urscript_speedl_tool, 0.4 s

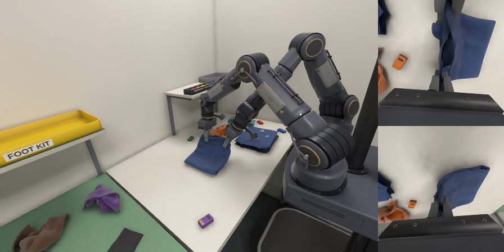R 148 469 781, -41 88 24, -65 -9 -75, 8. L 59 471 858, -6 100 -7, -66 -9 -75, 7. Base. Camera 563, -4 41 91, 100 9 0

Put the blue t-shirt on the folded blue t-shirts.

speedl(in_tool([-0.001, 0.001, -0.002, 0.00, 0.00, 0.00]), a=5) # right
rq_move(238) # right
speedl(in_tool([0.001, 0.001, -0.004, 0.01, 0.00, 0.00]), a=5) # left
rq_move(243) # left
set_base([0.000, 0.000, 0.000])
